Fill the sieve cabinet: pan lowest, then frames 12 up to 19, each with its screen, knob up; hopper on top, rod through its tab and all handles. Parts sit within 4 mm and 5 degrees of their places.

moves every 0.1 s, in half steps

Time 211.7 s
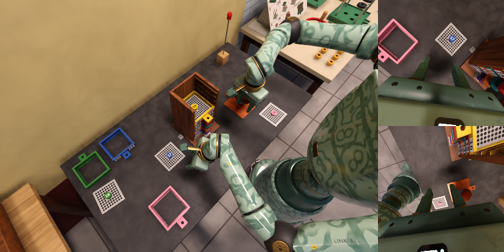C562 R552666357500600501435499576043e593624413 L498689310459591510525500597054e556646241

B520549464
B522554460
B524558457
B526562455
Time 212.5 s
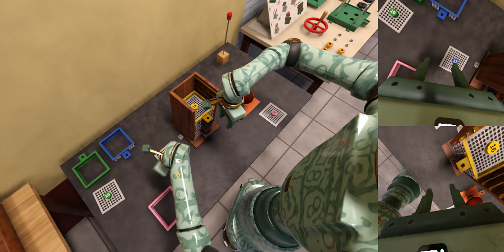C562 R531666340500600501458500591043e587624384 L467689309463591521550500587054e506646227

B527565453
B526562454
B525559456
B523556459
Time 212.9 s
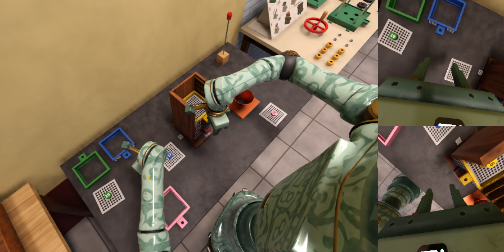C562 R520666334501600501470499595043e580624369 L452689311466591525560500580054e478646225

B521551463
B518545467
B515539471
B513533476
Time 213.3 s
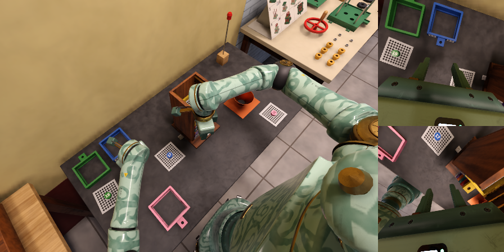C562 R509666329501600501481500598043e574624359 L439689314469591529569500572054e458646226

B510525482
B507517487
B504510493
hold
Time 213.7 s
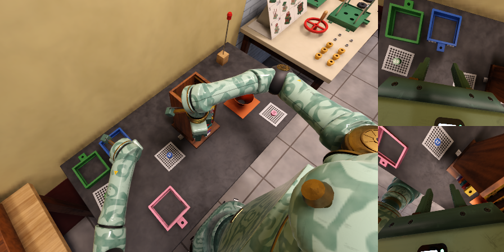C562 R505666328501600501485500599043e571624355 L435689316471591530572500569054e450646227

hold
hold
hold
hold
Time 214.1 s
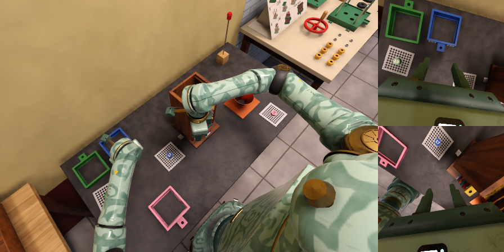C562 R505666328501600501485500599043e571624355 L435689316471591530572500569054e450646227

R488512487501492501500
R473526474501484501500
R454548466503474500500
R443568466504466502506
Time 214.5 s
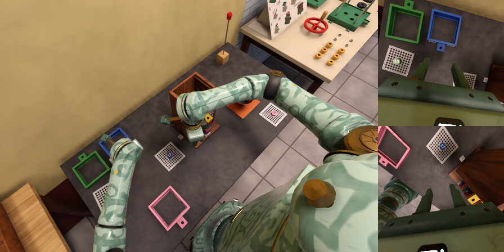C562 R499671324500600502474498597043e565629351 L435689316471591530572500569054e450646227

R439584473501462501500
R438590484500464503500e463576434
R442594500499466501500
R446596510499466501500
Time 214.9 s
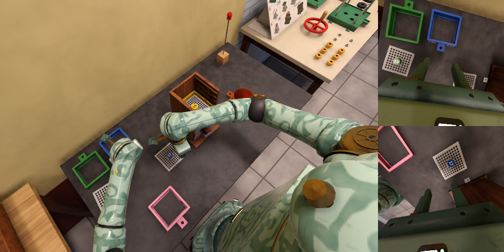C562 R486690321500600501450499586049e556643338 L435689316471591530572500569054e450646227

R447594519499468501500
R451590527500472503500
R461572526500478503500
R472548520501484501500
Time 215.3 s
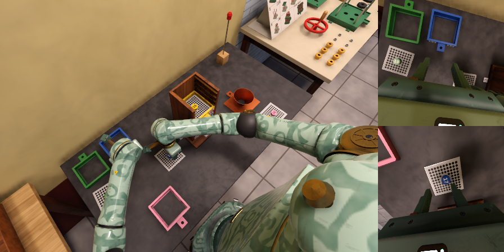C562 R476709325501600500433501574049e548648327 L435689316471591530572500569054e450646227

R487522512501492501500
R494506505
hold
hold
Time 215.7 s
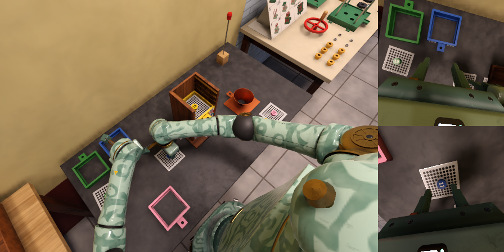C562 R474712327500600500430500572049e546647325 L435689316471591530572500569054e450646227

hold
hold
R503520500 L496512504503500503500
R503542503 L490526512507500507500
R501546501 L482546522514500512500
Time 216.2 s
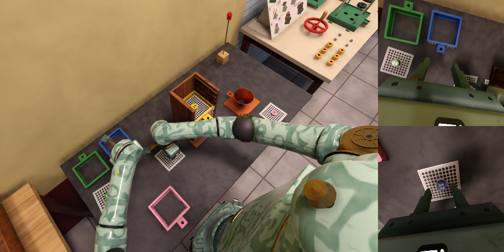C562 R475716327500600500430500572049e545648323 L433692318468589532572500569054e451647227

R501536501 L476560528516500515500
R501518499 L474566527518500516500
R501504499500502500465 L476564528516500518500
R500500500 L481548523514500515500
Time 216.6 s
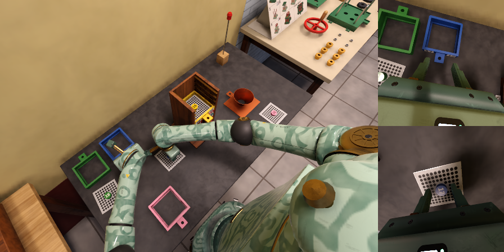C562 R475721327500600500431500572037e545649321 L428705324459581542571500570054e455652229

L487532515511500509500
L493516507507500504500
L499504501503500503500
hold
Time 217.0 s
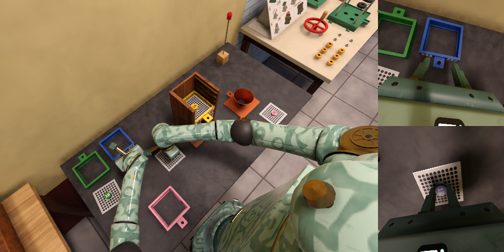C562 R475721327500600500431500572027e544649321 L426710326455577546571500570054e457653230

R501496501
R501478501
R504458496
R518442481
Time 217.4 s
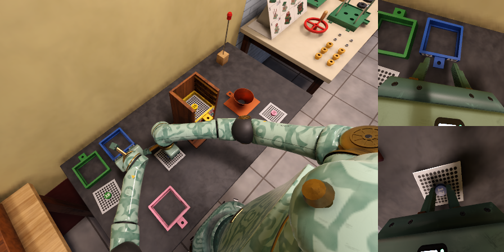C562 R475717327500600500431500572027e546649323 L426710326455577546571500570054e457653230

R535436464
R553446445
R567460431
R573468426
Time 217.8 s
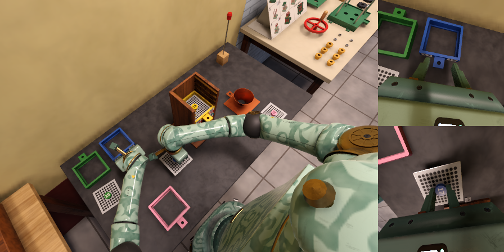C562 R485706317499600501431499573027e556652330 L426710326455577546571500570054e457653230

R570472429
R556478442
R540486460
R521492478
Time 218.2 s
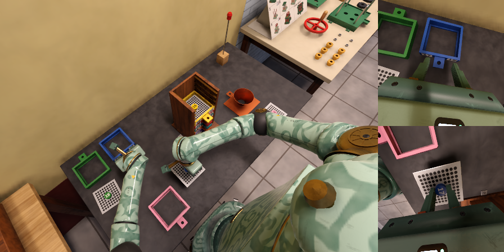C562 R497701305500600501431499572027e563654333 L426710326455577546571500570054e457653230

hold
R501500499
hold
L500502500
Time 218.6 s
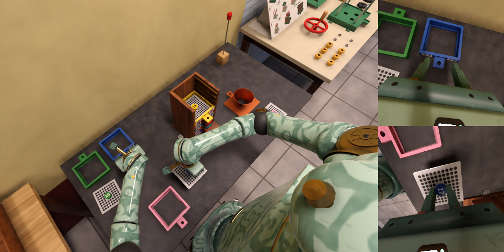C562 R497701304500600500431500572027e563654333 L426710326455577546571500570054e457653230

L497512503500498500500
L491524505
L490536507
L490542507
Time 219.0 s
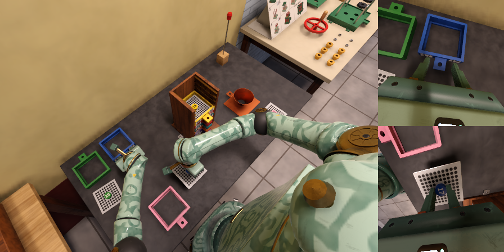C562 R497701304500600500431500572027e563654333 L424716327455577545571500571054e459654233

L496536504
L499522501
L500512500
hold
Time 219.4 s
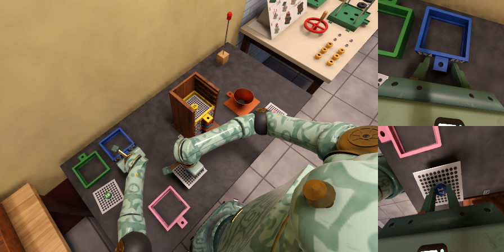C562 R497701304500600500431500572027e563654333 L423721328455577545571500571054e462654236

hold
hold
L501498499500498500462
hold
L501498499500500500500
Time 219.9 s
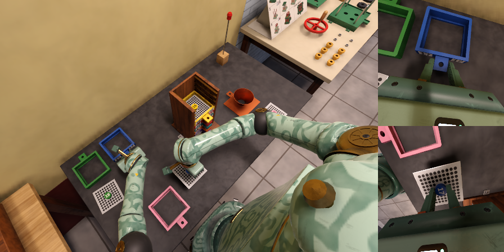C562 R497701304500600500431500572027e563654333 L423721328454577545570500571031e462654236

hold
L500488500
L500466500
L499450501e475488485
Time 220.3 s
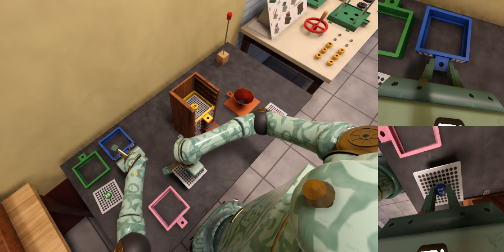C562 R497701304500600500431500572027e563654333 L424718328454577545570500571031e461654235

L499448499
L500462500
L500480500
hold
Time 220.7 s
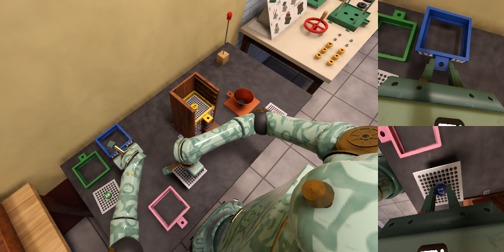C562 R497701304500600500431500572027e563654333 L423710328455577545570500571031e457652233

hold
hold
B499498500
B494493500
B488485500
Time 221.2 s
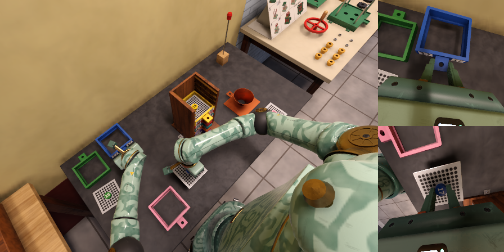C562 R498701304501600500431500572027e564654333 L424710328455577545570500571031e459652233

B482478500
B478471500
B474466500
B471463500
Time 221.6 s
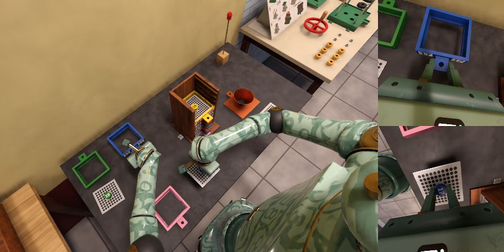C562 R513701306500600500431500572027e579654335 L439710329455577545570500571031e474652234

B469461500
B468460500
B470462500
B473466500
